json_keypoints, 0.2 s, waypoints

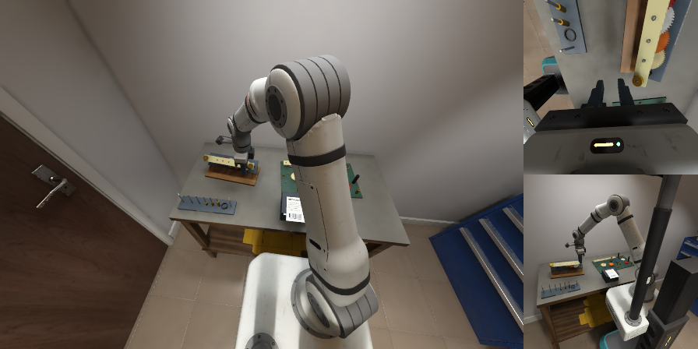R 489 301 169, -1 0 -100, 100 3 -1, 25. Base. Head 8 51. Camera -1 160 746, 63 8 -77, 13 -99 0
{"arm": {"points": [489.4, 301.2, 288.9, 465.8, 300.6, 169.1, 511.3, 302.0, 168.8]}, "base": [0.0, 0.0, 0.000], "head": [0.133, 0.885]}

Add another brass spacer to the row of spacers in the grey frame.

{"arm": {"points": [519.1, 254.3, 282.7, 495.9, 253.3, 162.8, 541.3, 254.7, 162.6]}, "head": [0.131, 0.885]}
